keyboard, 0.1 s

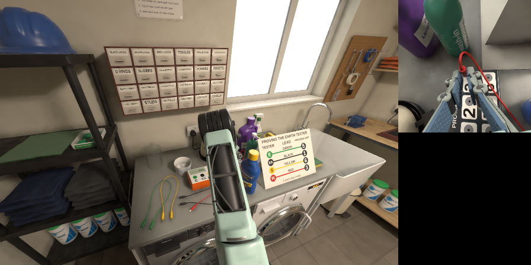R 265 593 736, 57 74 36, 54 0 -84, 11. Base. Camera 1603, 0 50 87, 100 0 0

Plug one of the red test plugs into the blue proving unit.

> f2 s1 x11
